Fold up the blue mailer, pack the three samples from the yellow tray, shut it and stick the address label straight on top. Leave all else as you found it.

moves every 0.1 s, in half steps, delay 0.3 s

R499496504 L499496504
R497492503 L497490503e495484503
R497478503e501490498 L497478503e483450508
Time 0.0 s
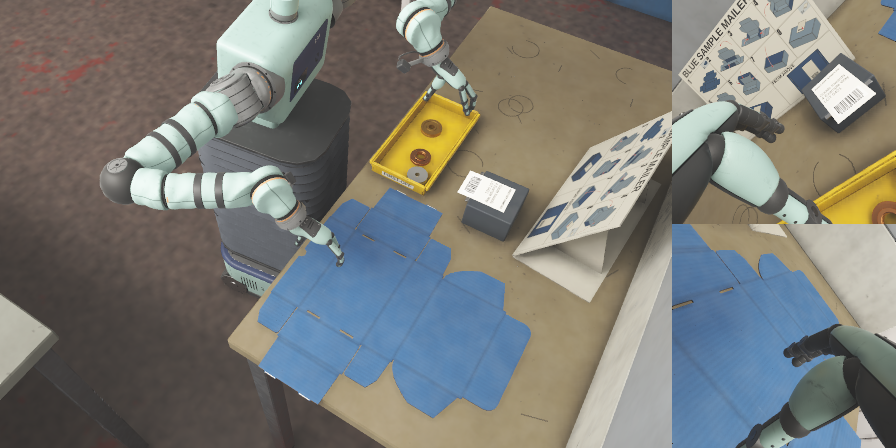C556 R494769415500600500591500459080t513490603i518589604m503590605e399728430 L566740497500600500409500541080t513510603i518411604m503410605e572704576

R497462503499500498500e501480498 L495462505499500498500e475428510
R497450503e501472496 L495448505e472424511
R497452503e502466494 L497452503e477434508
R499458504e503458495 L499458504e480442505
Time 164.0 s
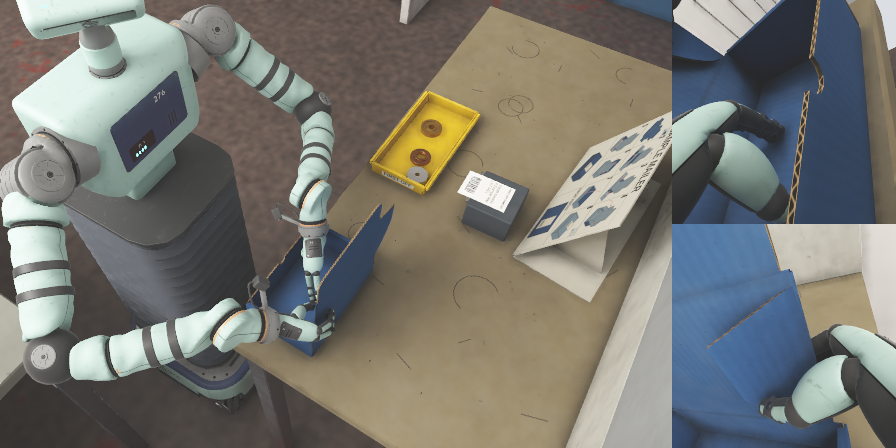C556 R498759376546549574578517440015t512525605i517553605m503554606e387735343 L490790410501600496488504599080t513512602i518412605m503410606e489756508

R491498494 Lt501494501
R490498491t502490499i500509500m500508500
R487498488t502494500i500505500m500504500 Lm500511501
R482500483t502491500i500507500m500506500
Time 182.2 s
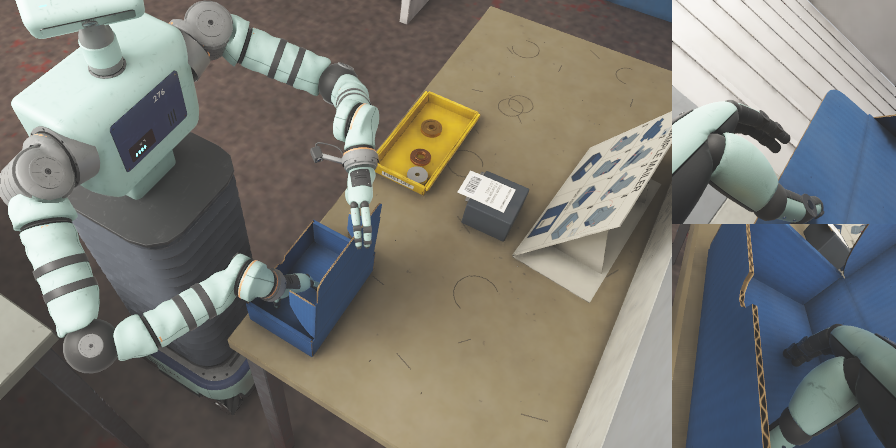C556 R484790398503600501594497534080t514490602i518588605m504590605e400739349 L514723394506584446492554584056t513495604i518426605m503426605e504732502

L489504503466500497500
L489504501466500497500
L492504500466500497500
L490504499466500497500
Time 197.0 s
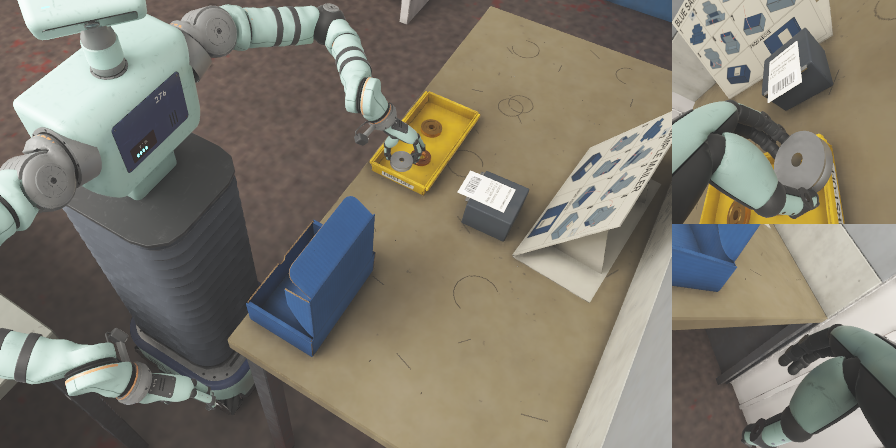C556 R440757331507600500600493496061t513502605i518576606m504577605e345692341 L540762475500600501400500510042t513489604i519432605m503435604e497726549

L450494462500536500500
L450494464500536500500
L448494463499536502500
L450494462499536502500
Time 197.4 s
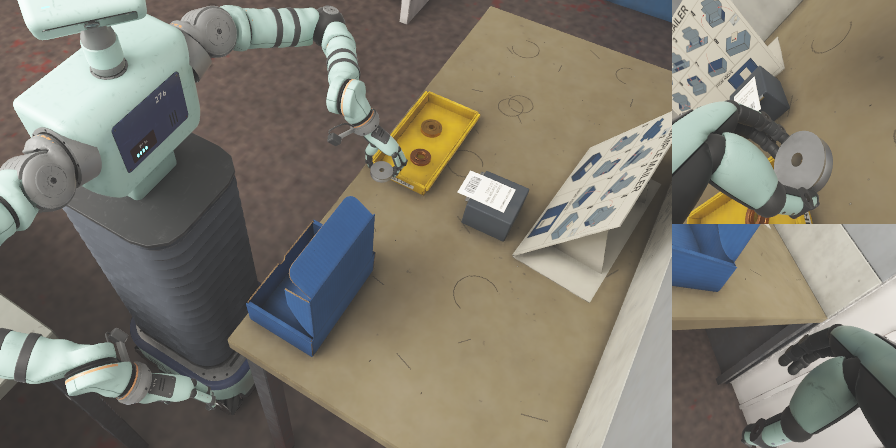C556 R440757332507600499600493496061t513502605i518576606m504577605e345692341 L528762466500600501407499537042t513489604i519432605m503435604e497728548

L450494462499536502500
L450494464498536501500
L450494464498536501500
L450494464499536502500
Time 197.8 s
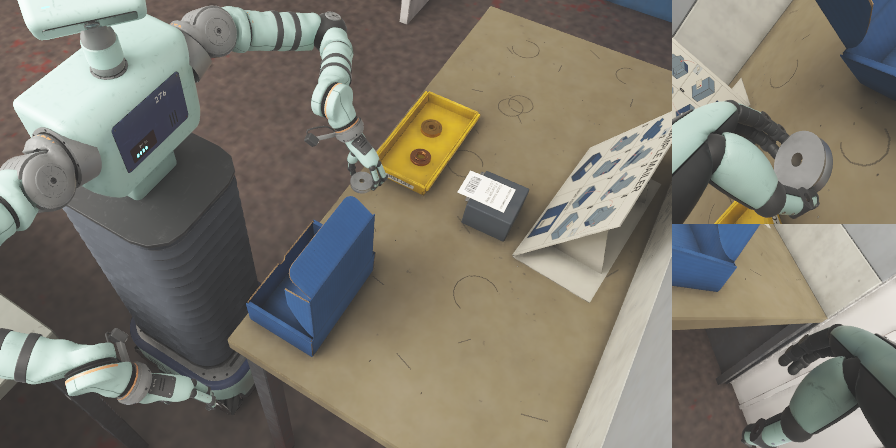C556 R440757331507600499600493496061t513502605i518576606m504577605e345692341 L518761458500600502421499561042t513489604i519432605m503435604e498729545

L450494464500536500500
L448494463500536500500
L448494463499534502500
L450494464499536502500e504518462
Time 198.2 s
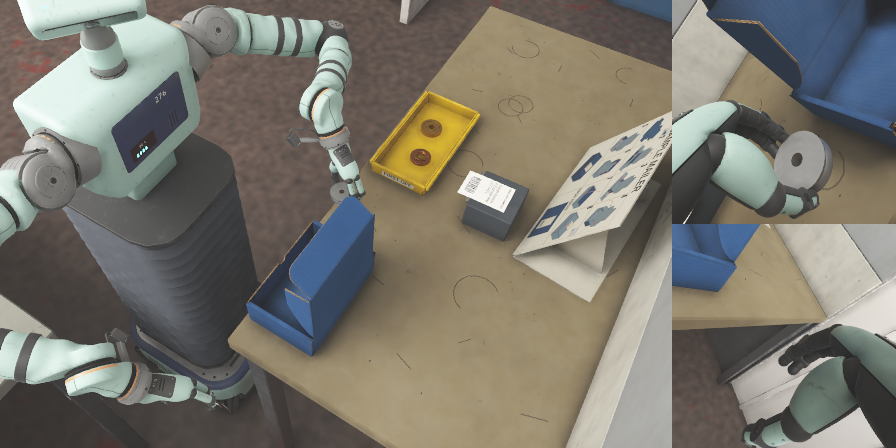C556 R440757331507600499600493496061t513502605i518576606m504577605e345692341 L507761449500600501440499580042t513489604i519432605m503435604e499732540

L453494465498534501500
L470496480498520501500
hold
hold
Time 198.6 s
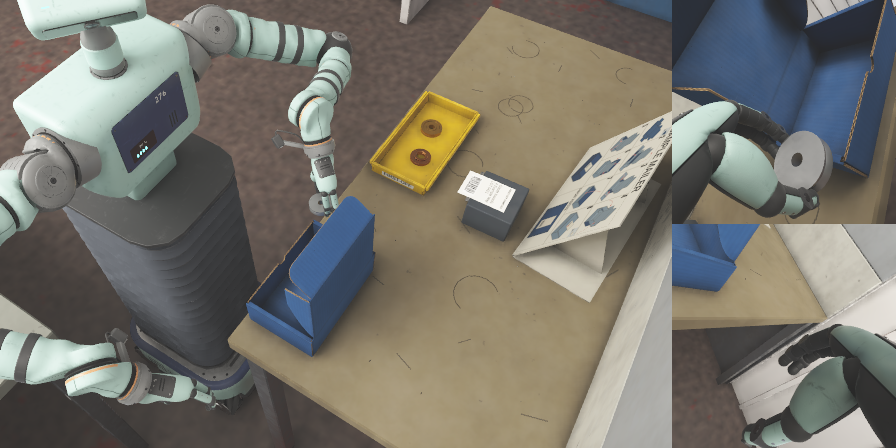C556 R440757331507600499600493496061t513502605i518576606m504577605e345692341 L495760440500600502464498593042t513489604i519432605m503435604e501734532

L499496504500500500500
hold
L497498495
L483502462
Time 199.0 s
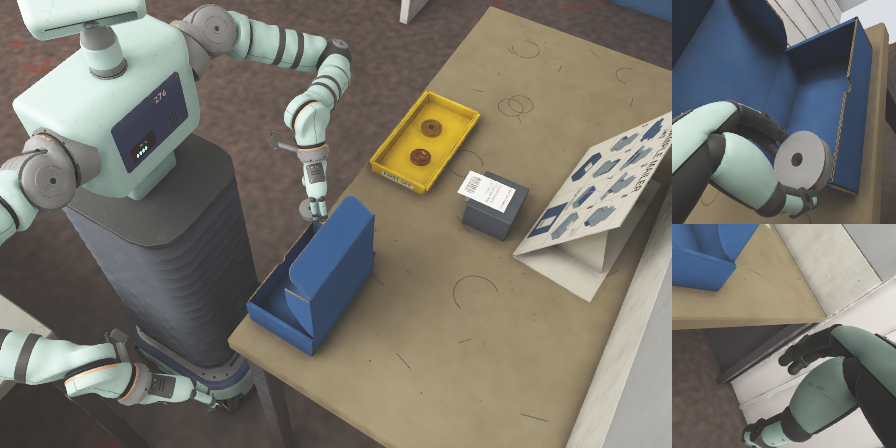C556 R440758331507600500600493496061t513502605i518576606m504577605e345691341 L492760437500600501473499596042t513489604i519432605m503435604e501736529

L468508425
L460510409
L459508404
L459508406e484516398
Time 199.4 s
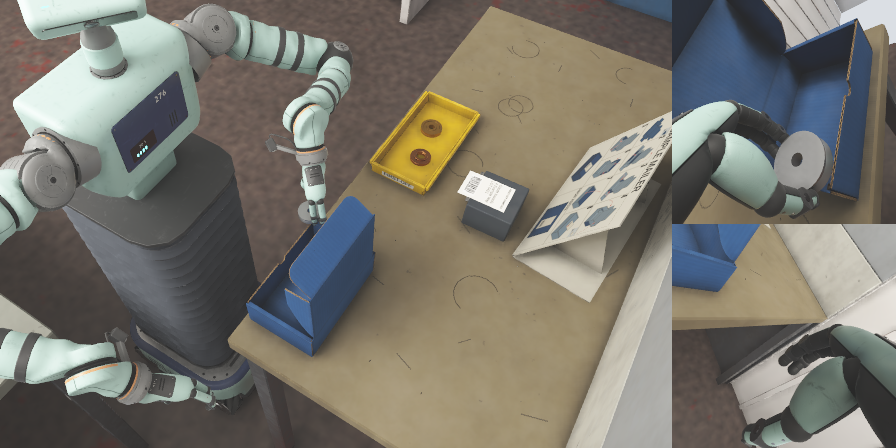C556 R440757332507600499600493496061t513502605i518576606m504577605e345692341 L490760434499600501473499596042t513489604i519432605m503435604e502736525

L460510411498502499500e476516403
L465520414
L473536422
L491562448
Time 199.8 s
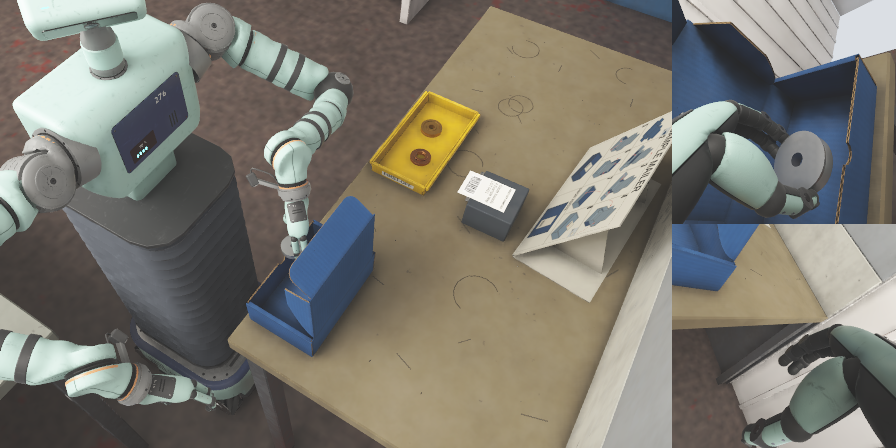C556 R440758331507600500600493496061t513502605i518576606m504577605e345691341 L482763413499600502473498596042t513489604i519432605m503435604e500739502

L507582475
L510572492
L506552502
L503540503
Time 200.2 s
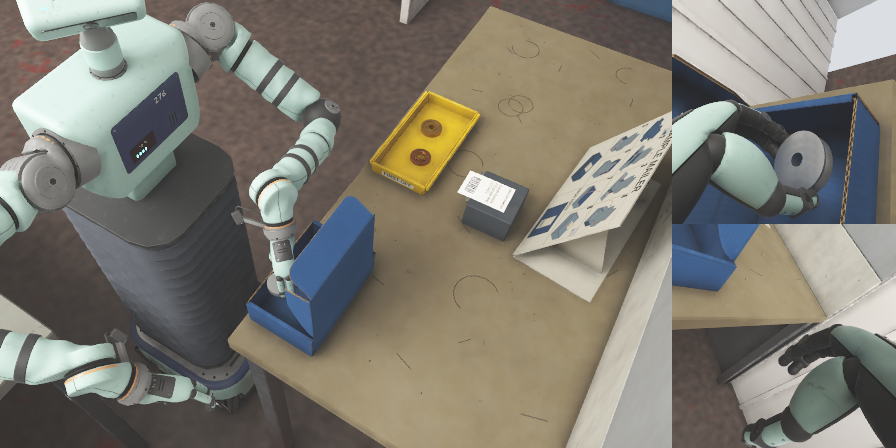C556 R439758331507600500600493496061t513502605i518576606m504577605e345691341 L477772396499600502474498596042t513489604i519432605m503435604e494744487

L499536502t502487498i498512498
L499522504t501496500i499504500m500501500
Lt500501500i500499500m500499500
L499498502t500501500i501499500m500498500
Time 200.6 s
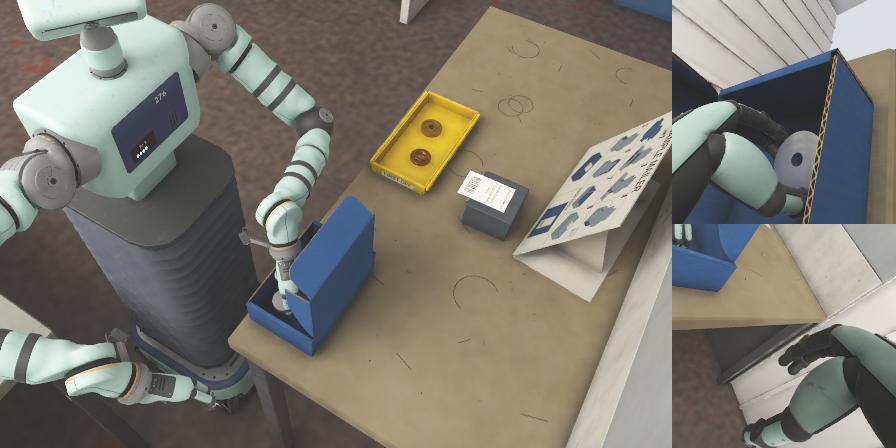C556 R440757331507600499600493496061t513502605i518576606m504577605e345691341 L478786395499600501474499596042t513489604i519432605m503435604e490749489

Lt500501500i501498500m500497500
Lt500502500i500498500m500497500
Lt500506500i500494500m500494500
Lt500506500i500494500m500492501
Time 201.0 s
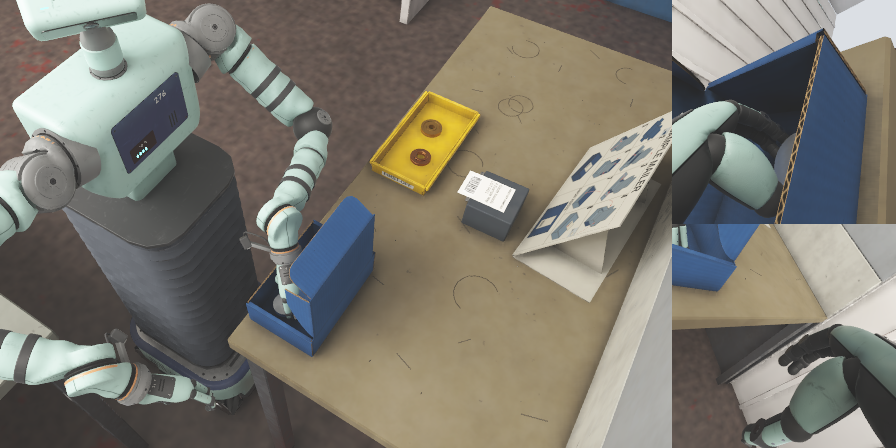C556 R440758331507600500600493496061t513502605i518576606m504577605e345691341 L478789395500600501474499596046t513491605i518430605m503435604e489751489

Li499497500
hold
hold
hold
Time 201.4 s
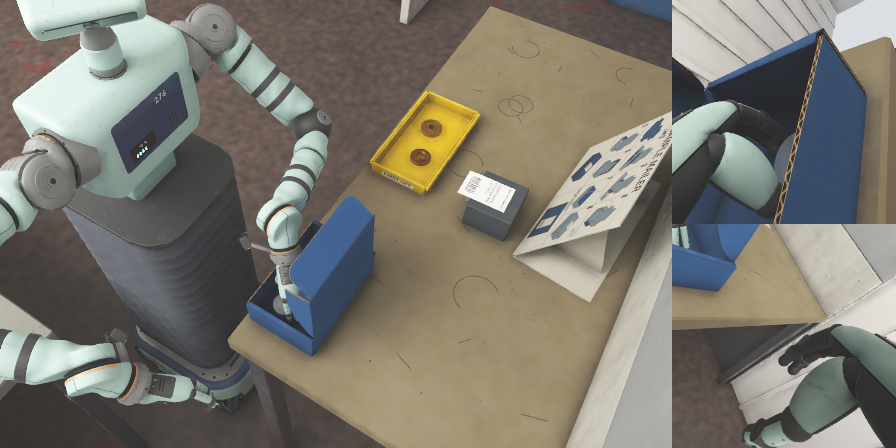C556 R440757331507600500600493496061t513502605i518576606m504577605e345691341 L478789395500600501474499596056t513495605i519425605m503428605e489751489

hold
hold
L501496504m500499500
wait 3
L497450503t500501500i500499500m500498500
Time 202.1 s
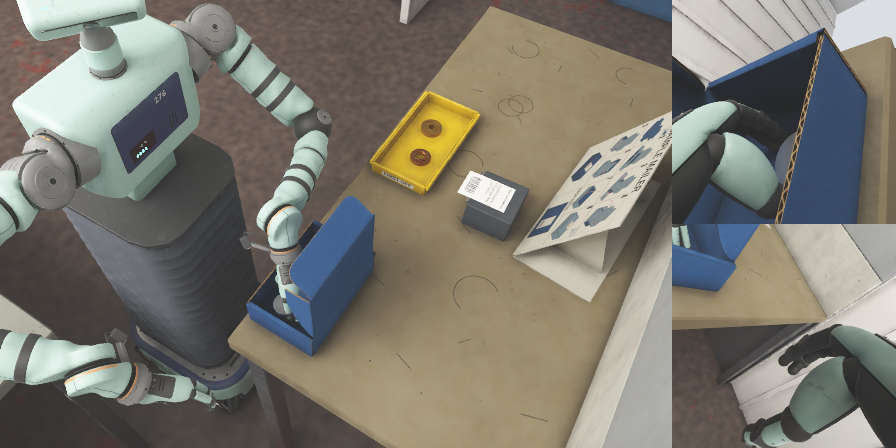C556 R440757331507600500600493496061t513502605i518576606m504577605e345692341 L478789395500600501474499596060t513497605i518424605m503425605e489751489

L494404507i500498500
L491394518t500501500
R499496504 L493402535t500501500
L510428563
L528458588t500501500m500499500
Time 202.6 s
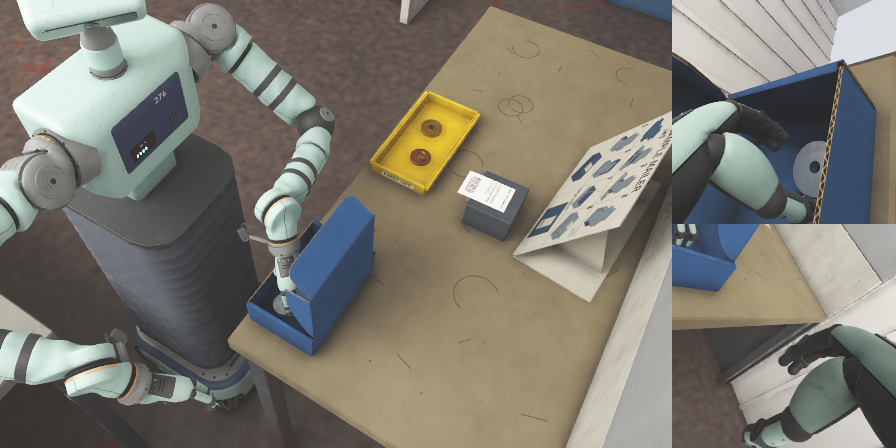C556 R440757331507600500600493496061t513502605i518576606m504577605e345691341 L478779395500600501474499596062t513498605i518424605m503423605e492747488

L537476601
L541484604t500501500i500499500
L541484604
L543484603502498501500
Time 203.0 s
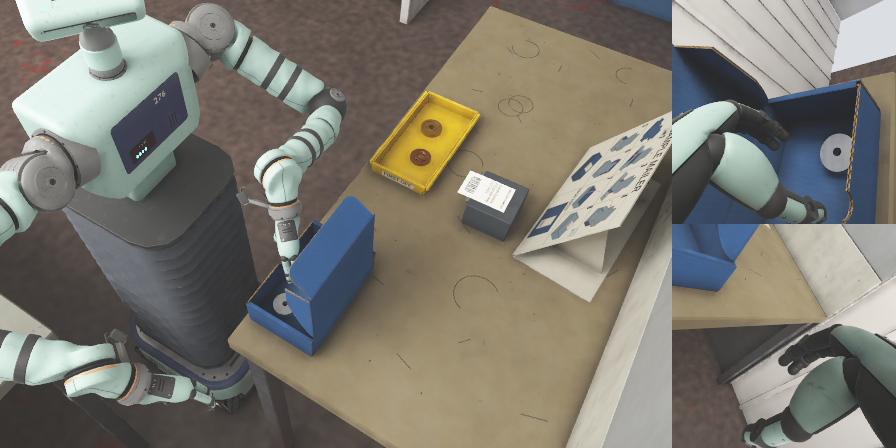C556 R439758331507600500600493496061t513502605i518576606m504577605e345691341 L480764408500600500474500596064t513499605i518422605m503422605e499741497

L548488598502492501500e495480606
L556492594502486501500e485482602
L567498590502478501500
L575502584502470501500t500501500i500499500m500499500
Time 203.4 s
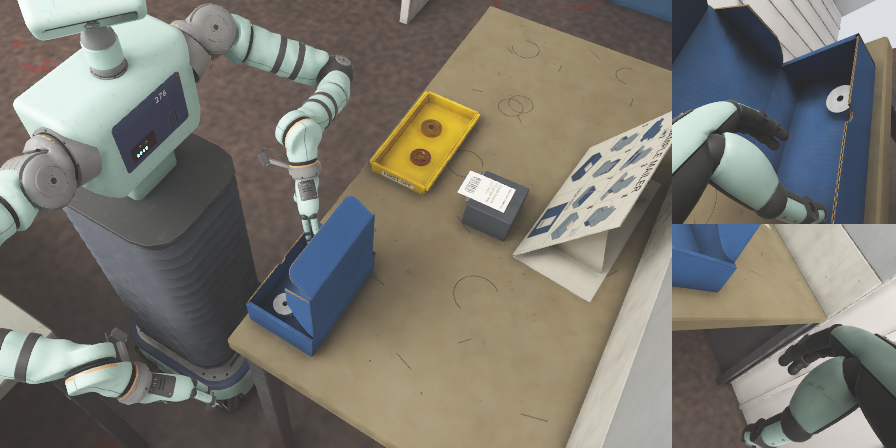C556 R440757332507600500600493496061t513502605i518576606m504577605e345691341 L488761427500600500473500596065t513500605i518422606m503422605e502737521

L578502579502468501500
L578502579501468498500
L576502578501466498500e474478559
L576502578501466498500e475480549
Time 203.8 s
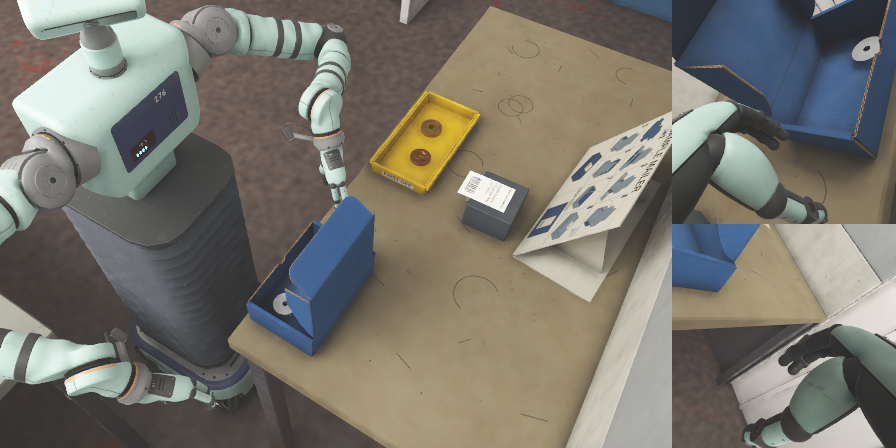C556 R440757332507600500600493496061t513502605i518576606m504577605e345691341 L503760449499600501458499591066t513500605i518421606m503422605e498732542

L577502576502466499500e478476544
L577500576502468499500e480478536
L575502578501468498500
L575502578501466498500m500499500
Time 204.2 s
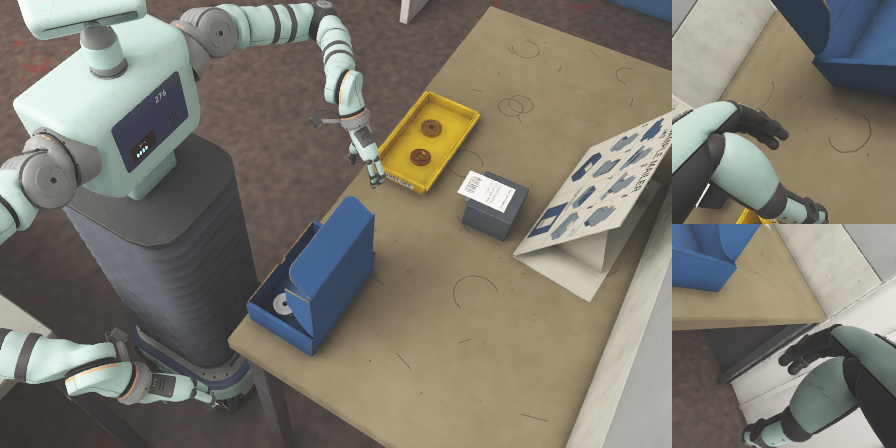C556 R440757332507600500600493496061t513502605i518576606m504577605e345692341 L521761466499600500437499577067t513501605i518421606m503421605e492727556

L575502576500466500500
L577502576500466500500
L577502576501468498500
L570502570501470498500
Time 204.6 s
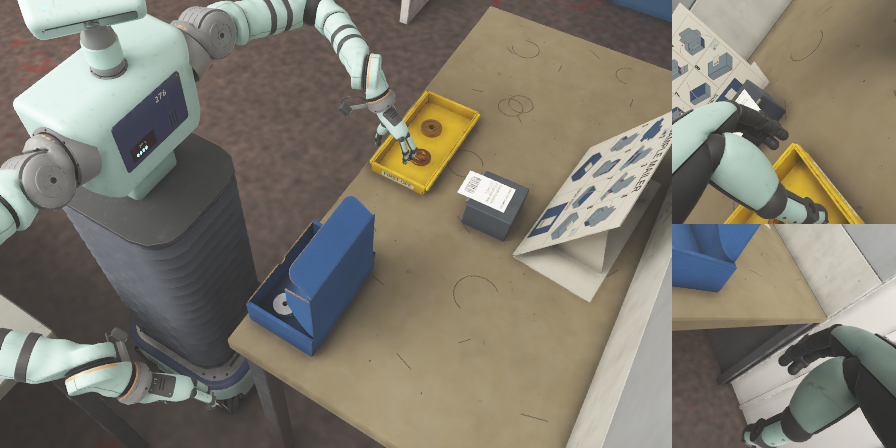C556 R440757332507600500600493496061t513502605i518576606m504577605e345692341 L536762480500600501422499562067t513501605i518421606m503421605e488722563

L542500544502480499500
L512498516
hold
hold
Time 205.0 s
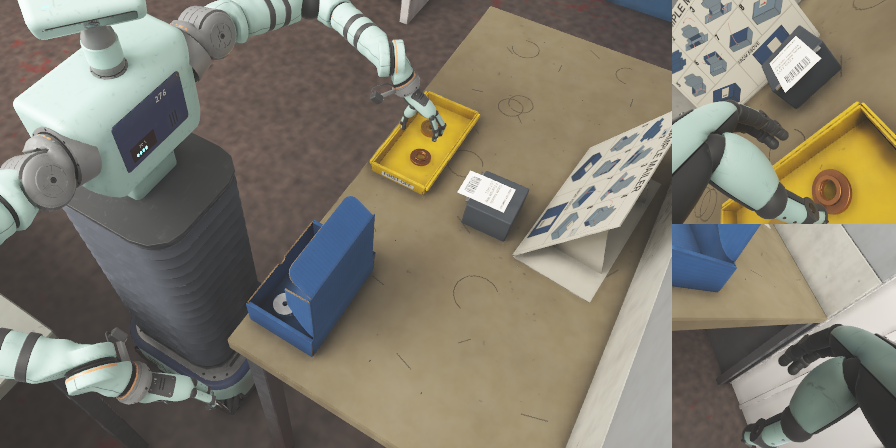C556 R440757332507600499600493496061t513502605i518576606m504577605e345692341 L553763497499600500409499541067t513501605i518421606m503420605e487719565

hold
hold
L498498499
L497498497
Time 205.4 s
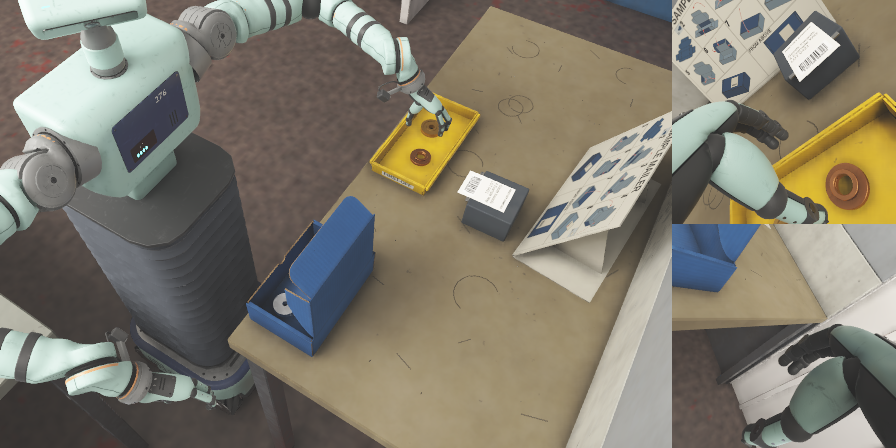C556 R440757332507600499600493496061t513502605i518576606m504577605e345692341 L557763501499600501406499535067t513501605i518421606m503420605e487719565

hold
hold
L498496501
hold
L499520502
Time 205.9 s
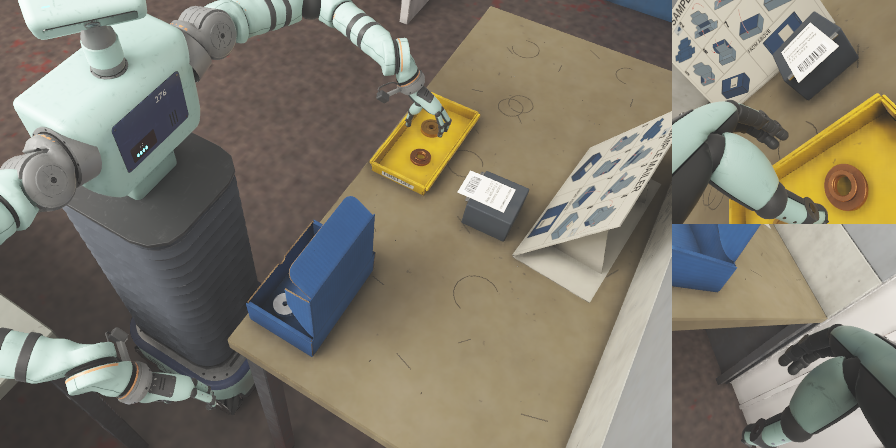C556 R440757332507600499600493496061t513502605i518576606m504577605e345692341 L557763500499600501406499535067t513501605i518421606m503420605e487720565

L499560504
L499578504
L499568502
L498552501
L498542501
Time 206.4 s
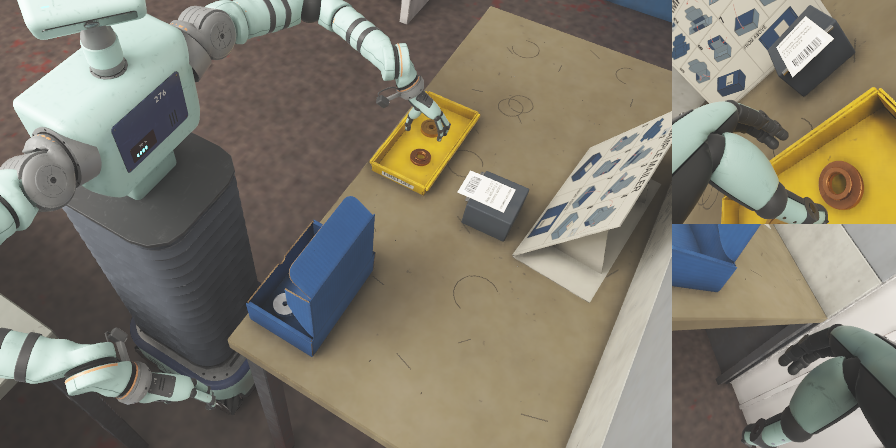C556 R440757332507600499600493496061t513502605i518576606m504577605e345692341 L557769500499600501406499535068t513501605i518421606m503420605e486723564

L498538501
L498538501
L497528503
L498512501
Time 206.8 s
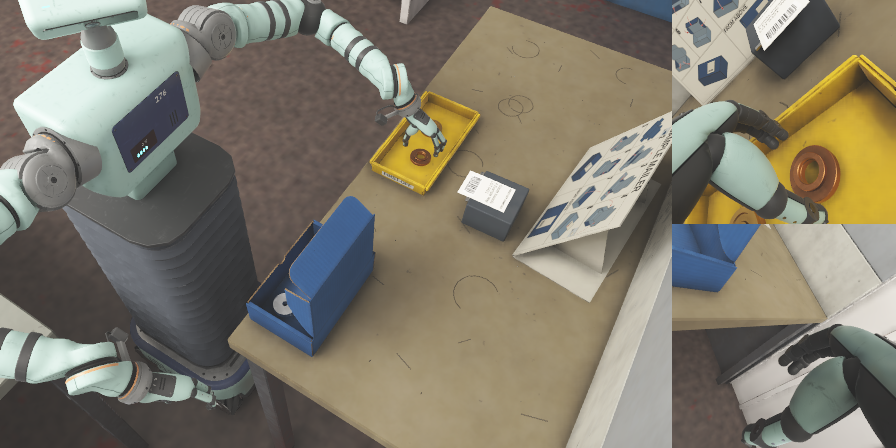C556 R440757332507600499600493496061t513502605i518576606m504577605e345692341 L557783501499600501406499535068t513501605i518421606m503420605e485730562

hold
hold
Lt500495500i500505500m500506501
Lt500489500i500510500m500512501
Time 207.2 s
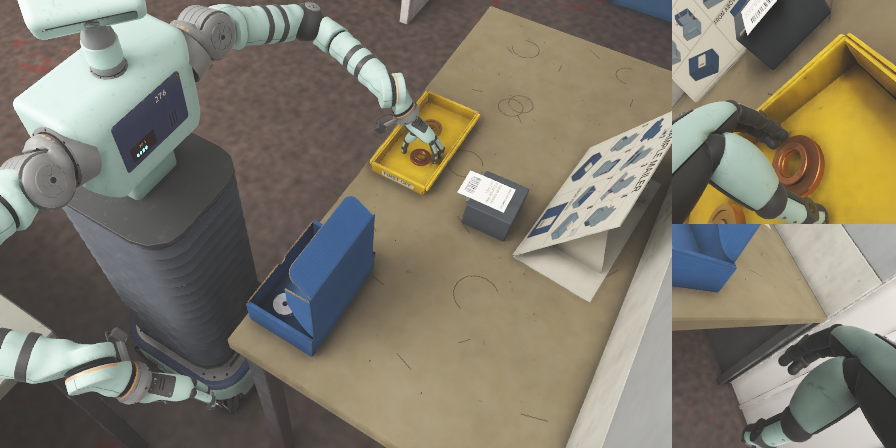C556 R440757332507600499600493496061t513502605i518576606m504577605e345692341 L557788501500600501407499535067t513501605i518421606m503420605e484734562

Lt500488500i500511500m500513501
Lt500489500i500511500m500512500
Lt500496500i500499500
Lt500496500i500503500m500499500
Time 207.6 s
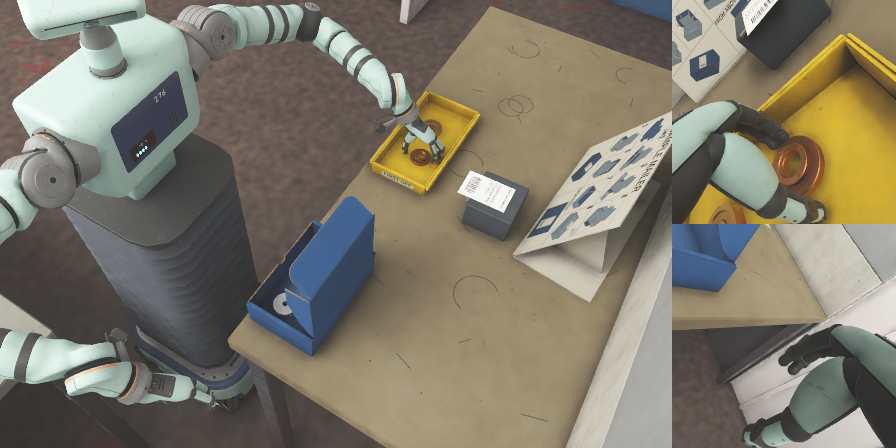C556 R440757332507600500600493496061t513502605i518576606m504577605e345692341 L557788500500600501406500535060t513496605i518425606m503422605e484734561

Lt501489499i500507500m501500500
Lt501484498i500511499m501502499
Lt501485498
Lt501484497i499514498m500506499
L498502501t501484498
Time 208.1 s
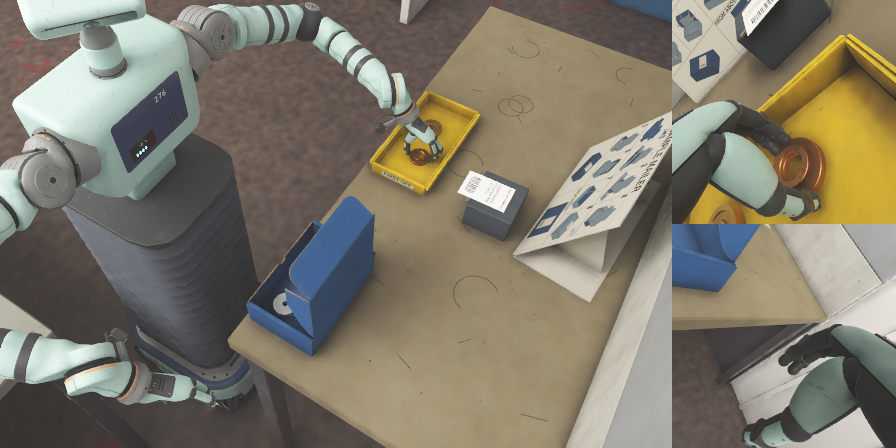C556 R439757332507600499600493496061t513502605i518576606m504577605e345692341 L557788500500600501407500535049t513490605i518429606m503429605e484734562

Li499515499
Li500514499
L498478501
L498436501
L498402499
